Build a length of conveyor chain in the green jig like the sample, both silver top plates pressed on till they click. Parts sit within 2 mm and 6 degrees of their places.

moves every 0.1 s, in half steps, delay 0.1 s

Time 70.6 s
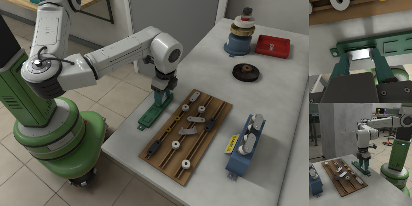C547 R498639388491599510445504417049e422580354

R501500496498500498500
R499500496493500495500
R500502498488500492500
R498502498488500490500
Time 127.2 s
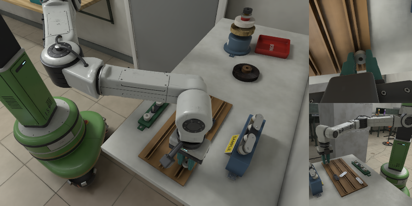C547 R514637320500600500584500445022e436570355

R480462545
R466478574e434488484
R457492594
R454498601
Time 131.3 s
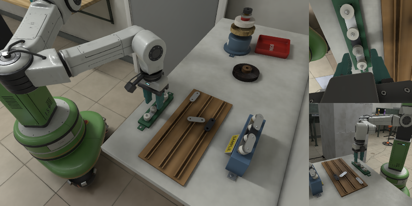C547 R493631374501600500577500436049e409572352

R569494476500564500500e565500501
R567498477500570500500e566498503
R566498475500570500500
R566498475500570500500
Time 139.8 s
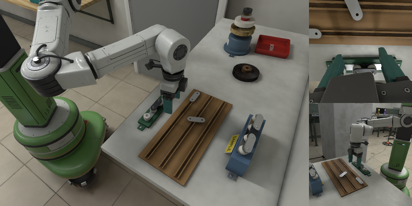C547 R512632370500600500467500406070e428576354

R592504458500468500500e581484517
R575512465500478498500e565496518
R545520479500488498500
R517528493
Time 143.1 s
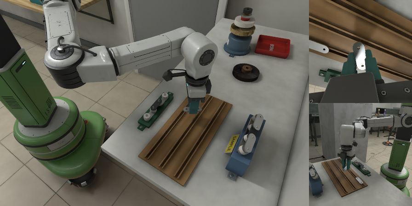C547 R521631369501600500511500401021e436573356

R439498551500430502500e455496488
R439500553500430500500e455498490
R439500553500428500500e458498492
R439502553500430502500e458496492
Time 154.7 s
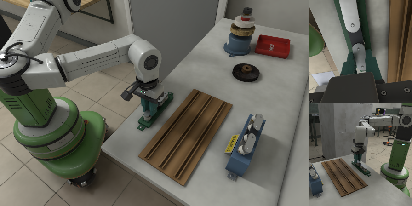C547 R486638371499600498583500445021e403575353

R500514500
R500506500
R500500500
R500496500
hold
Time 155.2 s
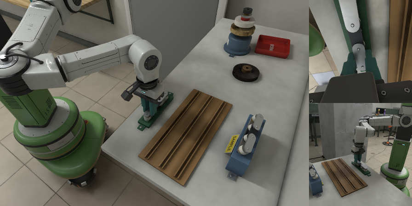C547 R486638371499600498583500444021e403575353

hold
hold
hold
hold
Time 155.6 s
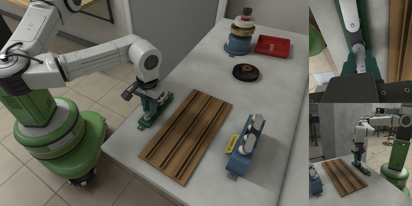C547 R486638371499600498583500444021e403574353

R500502500
R500504500
R500504500
hold
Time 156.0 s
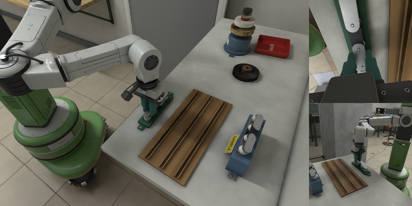C547 R486638371499600498583500444021e403575353

hold
R500504500500500500510
R500504500500500500507
hold
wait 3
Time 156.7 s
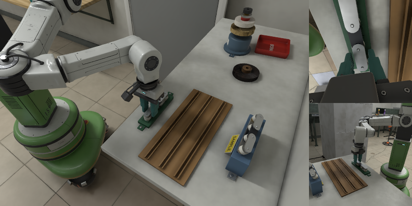C547 R486639371499600498583500444028e403575353

hold
hold
R498480500500500500525
R498456498
R494426491e491448494
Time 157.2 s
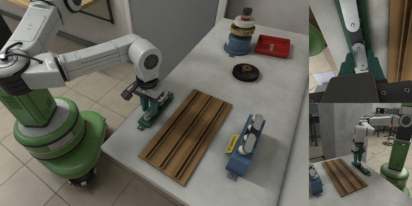C547 R486635371499600498583500444028e403573352

R489404484
R478396470
R472406461
R472430461
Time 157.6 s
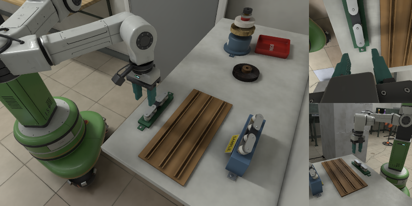C547 R482615365499600498583500444052e398560352

R478454472
R489478484
hold
hold
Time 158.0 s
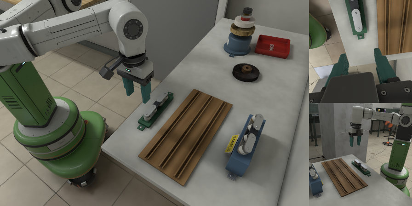C547 R479609361499600498583500445053e395557352

hold
hold
hold
hold
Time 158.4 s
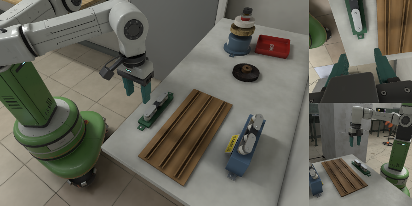C547 R479609361499600498583500444053e395557352

hold
hold
hold
hold
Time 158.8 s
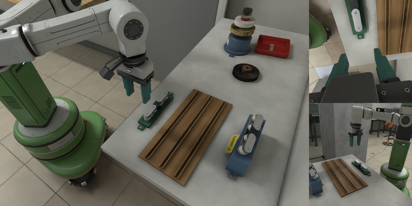C547 R480609361499600498583500444053e395557352

done
